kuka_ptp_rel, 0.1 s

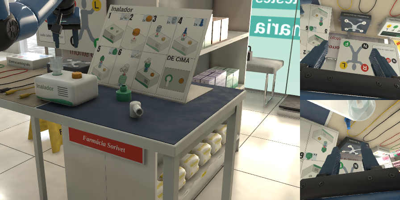R joints -8 7 106 13 -81 -21, 569 -99 163, 48 29 -83, -51 86 1, 47. L joints -17 20 113 0 -98 0, 601 54 295, 55 -17 -82, 29 96 0, 94. Torso joints 805. Camera -388 -746 349, 89 33 -32, 35 -94 0

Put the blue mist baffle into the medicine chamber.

R: PTP_REL {A1 2.12, A2 4.08, A3 -7.31, A4 5.28, A5 -1.49, A6 -11.02}
L: PTP_REL {A1 0.00, A2 -0.05, A3 0.12, A4 0.00, A5 -0.04, A6 0.00}
